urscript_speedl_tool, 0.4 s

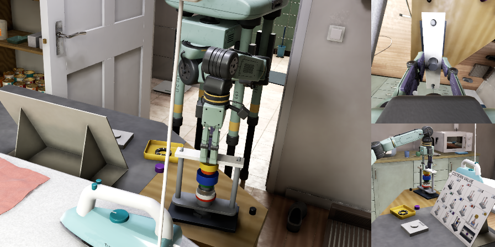R 109 556 1003, 0 100 0, 20 0 98, 38. Camera 760, 3 43 90, 100 -8 0

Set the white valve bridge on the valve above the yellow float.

speedl(in_tool([-0.001, 0.000, 0.005, 0.00, 0.00, -0.02]), a=5)
rq_move(151)
